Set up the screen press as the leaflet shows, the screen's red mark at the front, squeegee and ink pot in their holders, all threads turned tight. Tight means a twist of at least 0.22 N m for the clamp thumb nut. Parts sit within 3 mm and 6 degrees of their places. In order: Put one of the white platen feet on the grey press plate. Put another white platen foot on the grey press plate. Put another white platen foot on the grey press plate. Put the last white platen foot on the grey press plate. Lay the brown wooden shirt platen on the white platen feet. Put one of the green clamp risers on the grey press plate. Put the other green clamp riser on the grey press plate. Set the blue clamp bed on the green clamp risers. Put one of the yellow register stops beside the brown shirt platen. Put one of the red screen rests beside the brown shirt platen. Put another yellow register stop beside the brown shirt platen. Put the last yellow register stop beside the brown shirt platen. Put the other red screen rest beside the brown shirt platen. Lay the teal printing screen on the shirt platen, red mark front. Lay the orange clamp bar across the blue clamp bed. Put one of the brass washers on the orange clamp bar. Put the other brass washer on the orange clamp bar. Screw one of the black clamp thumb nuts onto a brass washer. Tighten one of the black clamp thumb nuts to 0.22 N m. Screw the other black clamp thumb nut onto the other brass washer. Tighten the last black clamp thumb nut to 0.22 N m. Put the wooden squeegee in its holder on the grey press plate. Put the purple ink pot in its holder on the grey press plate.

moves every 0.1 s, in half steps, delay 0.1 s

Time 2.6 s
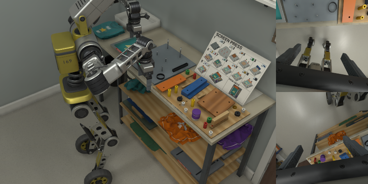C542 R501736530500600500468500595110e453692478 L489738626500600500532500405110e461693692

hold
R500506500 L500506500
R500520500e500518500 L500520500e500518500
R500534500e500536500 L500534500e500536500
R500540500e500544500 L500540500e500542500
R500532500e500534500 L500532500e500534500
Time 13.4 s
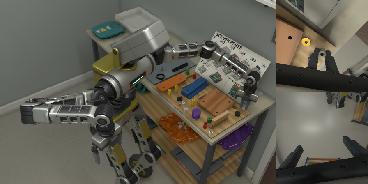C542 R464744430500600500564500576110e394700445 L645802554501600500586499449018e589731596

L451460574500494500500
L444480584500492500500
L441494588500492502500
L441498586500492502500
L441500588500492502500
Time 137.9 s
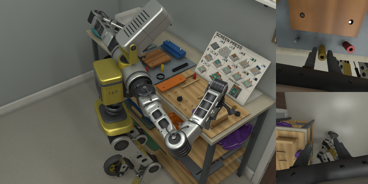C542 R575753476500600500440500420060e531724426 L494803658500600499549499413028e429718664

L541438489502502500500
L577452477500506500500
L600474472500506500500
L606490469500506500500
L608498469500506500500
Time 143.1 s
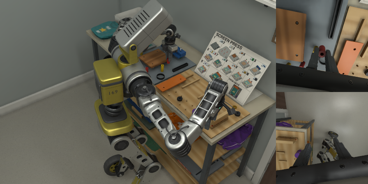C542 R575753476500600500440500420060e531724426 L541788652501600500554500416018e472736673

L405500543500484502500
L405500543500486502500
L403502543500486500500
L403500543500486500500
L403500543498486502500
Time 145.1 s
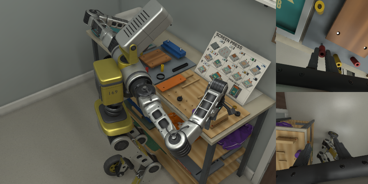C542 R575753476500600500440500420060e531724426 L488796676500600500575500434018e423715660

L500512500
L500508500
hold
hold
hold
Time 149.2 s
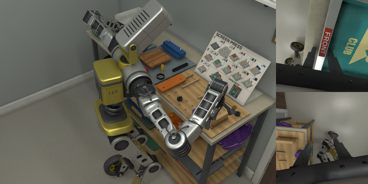C542 R575753476500600500440500420060e531724426 L462812705500600500582500557032e423716660

hold
L500498500500500500476
hold
hold
hold
L500494500
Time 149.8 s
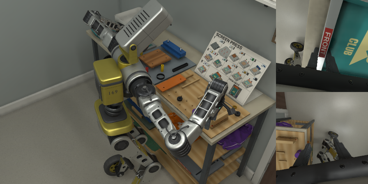C542 R575753476500600500440500420060e531724426 L462813705500600500582500557020e423717660

L500468500
L500438500e475488479
L504408501
L507392496
L520396477
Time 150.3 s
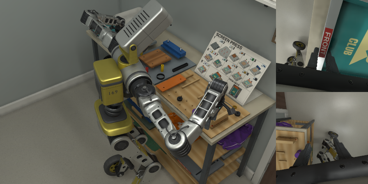C542 R575753476500600500440500420060e531724426 L462798705499600499582501557020e420714657

L536414457
L554444437e486490485
L566470424e495498495
L570488417e505498503
L572496415e510504510
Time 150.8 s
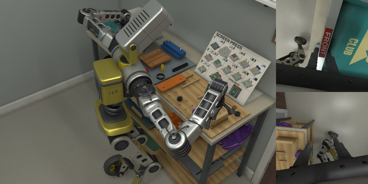C542 R575752476500600500440500420060e531724426 L474782690499600500582501558020e415710652

L572500415
L572500417
L572500415
L570504417
L564518425
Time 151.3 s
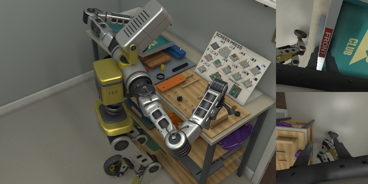C542 R575753476500600500440500420060e531724426 L493782667499600500582501558020e422712658

L554532435
L534538460
L515534483
L503518497
L502504502
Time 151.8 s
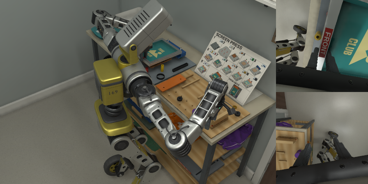C542 R575753476500600500440500420060e531724426 L502791655499600499582501557020e433719666

hold
L500498500
hold
L500502498501500494500
L500506498496500493500
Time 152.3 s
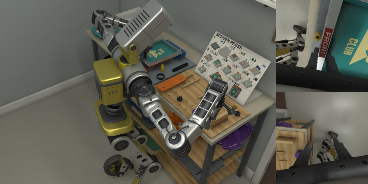C542 R575753476500600500440500420060e531724426 L502792655500600499582501557020e434719666

L500508498496500493500
L500508500499500494500
L500510500
L500510500
L501506504
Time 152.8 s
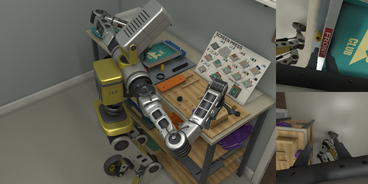C542 R575753476500600500440500420060e531724426 L502795655503600495582500557020e432718665

L502502510
L502502510
L503506503
L502508502
L500508500504500499500
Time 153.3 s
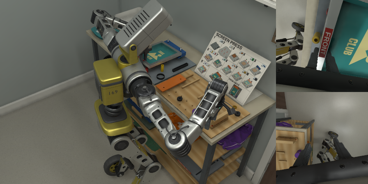C542 R575753476500600500440500420060e531724426 L502797656503600496582500557020e433718666

L500508498506500501500
L502508498508500500500
L502508498506500501500
L502508498504500501500
L500506498504500501500
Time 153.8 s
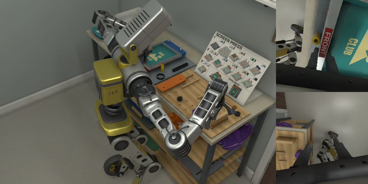C542 R575753476500600500440500420060e531724426 L503799655501600499582499557020e435720667

L500502498
hold
hold
L500502500498500500510
L500502500498500500508
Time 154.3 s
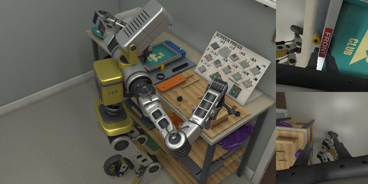C542 R575753476500600500440500420060e531724426 L503800655500600501582499557022e436721667

L500500500
hold
L502486498
L502460498500502500500
L515446483500518500540
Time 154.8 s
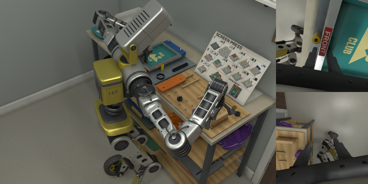C542 R575753476500600500440500420060e531724426 L503798655500600500582500557028e436720667

L538454459500542500540
L557470441502562500540
L562486436502568500516
L561496434500570500500
L561500434500570500500e601552513
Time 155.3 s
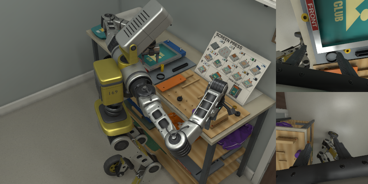C542 R575753476500600500440500420060e531724426 L515789642501600501599499514082e446728671

L563500433502570500500e606546506
L564500435502568500500e608542497
L563502433500568500500
L563502433502570500500
L560504436502568500500
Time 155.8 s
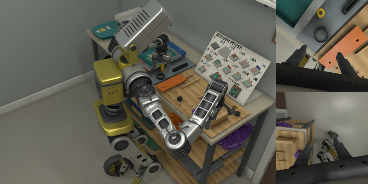C542 R575753476500600500440500420060e531724426 L531789624501600501587500451082e474741672

L555508441502562500500
L543514452500548500500
L526520470500530500500
L514518487500516498500
L505510495
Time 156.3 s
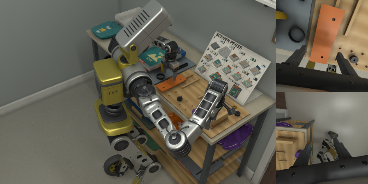C542 R575753476500600500440500420060e531724426 L543793612501600502558501419082e494746665

hold
hold
hold
L500520502
L500542502
L500554502
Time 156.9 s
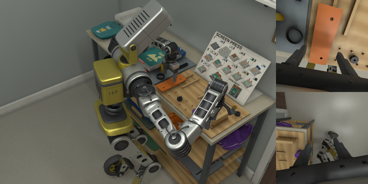C542 R575753476500600500440500420060e531724426 L543795612502600501557500418082e494748664

L500552502
L500542500
L500530500
hold
L500504500500500500474
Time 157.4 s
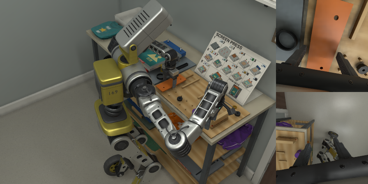C542 R575753476500600500440500420060e531724426 L543807612502600502557500418082e492752663

hold
hold
hold
L500496500
L500470500
L501438504500498500500
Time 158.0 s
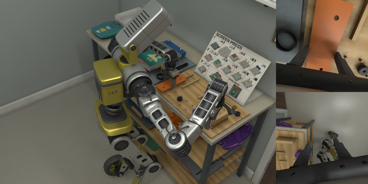C542 R575753476500600500440500420060e531724426 L543807612502600501557500418070e492752663

L503412516500492500500
L505406534500482500500
L512424563500466500500
L517452588498454500500
L518476604498448500500
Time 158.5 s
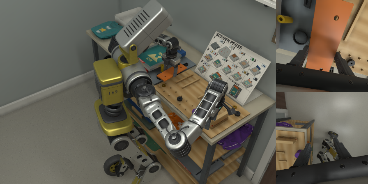C542 R575753476500600500440500420060e531724426 L545788619502600501568500427070e491744667

L519490608500446500500
L519496608500444500500
L519498608500444500500
L519498608502444500500
L519498606502444500500
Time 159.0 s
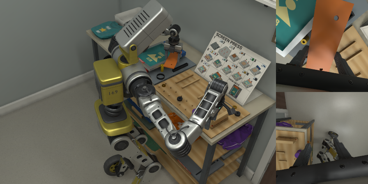C542 R575753476500600500440500420060e531724426 L550785648500600500595500469070e482740670

L519498606502444498500
L519498608502444498500
L519498608500444500500
L519498606500446500500
L518498603502448500500
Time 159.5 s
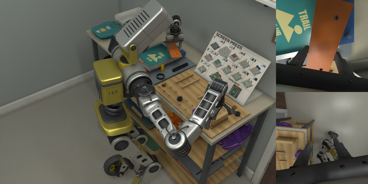C542 R575753476500600500440500420060e531724426 L555785677500600499598500521070e483739670

L518498592502452500500
L515498570502464502500
L510498547502476502500
L505496522502488500500
L503496505
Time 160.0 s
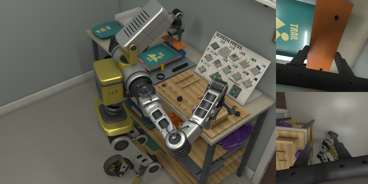C542 R575753476500600500440500420060e531724426 L559785698500600499583501556070e494737667

L502498500
hold
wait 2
L500506500502500502500
L500514500
L500518500
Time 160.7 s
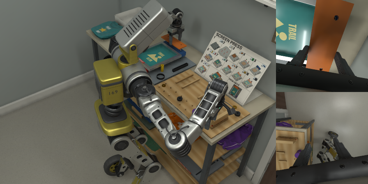C542 R575753476500600500440500420060e531724426 L559785699500600500582500557070e495737667

L500516500500500502500
L500514500
L500512500
L500506500
hold
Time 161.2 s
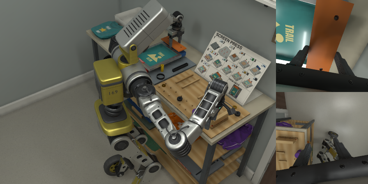C542 R575753476500600500440500420060e531724426 L559790699499600501582500557070e495738666

hold
L500510500
L500524500
L500526500
L500520500
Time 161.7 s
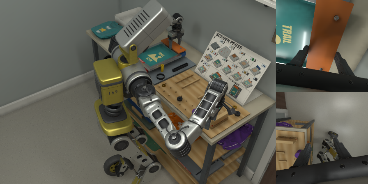C542 R575753476500600500440500420060e531724426 L559794699499600501582501557070e495739666

L500510500
L500504500500500500510
L500502500500500500508
hold
hold
